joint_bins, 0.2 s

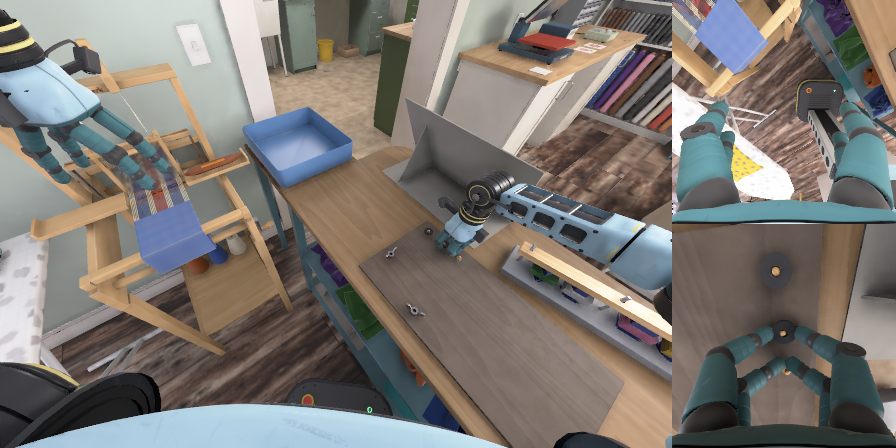R joints 76 50 -93 86 -99 76 -89, 516 -273 24, 0 -1 -100, 59 -81 1, 20, tips 19 -18 130, 19 18 130, -19 9 127, -19 -6 126. L joints 154 76 -121 110 115 -114 125, 363 360 363, 0 0 -100, 0 -100 0, 112, tips 19 66 131, 19 -66 131, -19 -66 131, -19 66 131. Torso joints 704. Base. Camera 129 9 578, 62 7 -78, 11 -99 0

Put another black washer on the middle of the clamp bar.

131 132 130 133 129 132 129 11 128 126 129 128 131 130 128 130 130 128 125 129 128 128 128 128 128 128 128 255 128 128 128 128 128 128 128 128 128 128 128 128 128 128 128 128
